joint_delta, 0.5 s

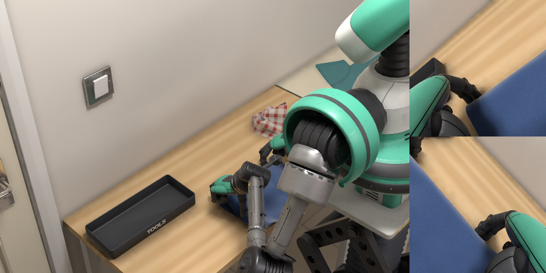R joints 9 39 -50 120 8 -61 42, 351 -60 20, -2 6 -100, 94 35 0, 80, tips 15 -1 124, 24 94 126, 6 95 125, -10 40 66, -22 39 60. L joints -8 43 -33 127 -1 -64 52, 345 157 22, 0 -2 -100, -100 2 -1, 81, tips 15 1 124, 23 -94 126, 7 -95 125, -10 -41 66, -21 -40 60. Torso joints 324. Base. Camera -501 1024 1227, 58 -53 -62, -69 -72 -3

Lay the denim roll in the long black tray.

R498499499494496506501494t500505500i500497500m500495500r500500500l501500500 L498496497490493510501492t501494500i500504500m500505500l500500500 B500500500
